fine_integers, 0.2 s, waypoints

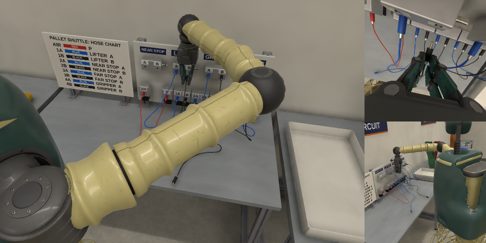R 827 2 1061, 1 1 -100, 43 -90 0, 12. Base. Camera 3 -553 1665, 63 43 -65, 59 -81 3
82724,206,106123,-30607,-6905,-237,1246,0,0,0

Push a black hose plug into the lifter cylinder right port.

83404,592,106096,-30608,-6906,-237,0,8,0,-1
